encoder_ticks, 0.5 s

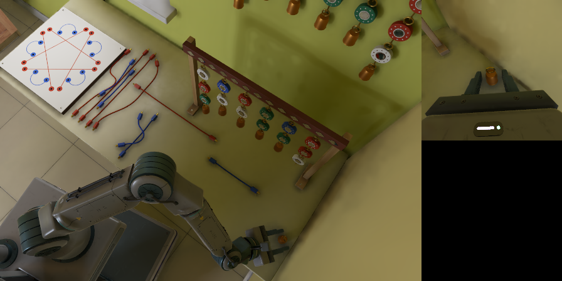R joints 42 58 -38 104 -36 -51 -133, 354 -619 26, 56 -65 -51, -76 -65 0, 45. Torso joints 433. Base. Camera 188 -454 1131, 32 17 -93, 45 -90 -1
2528,2711,1617,3232,1641,1465,532,45,433,0,0,2048

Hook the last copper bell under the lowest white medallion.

2531,2719,1619,3218,1640,1467,536,23,433,0,0,2048
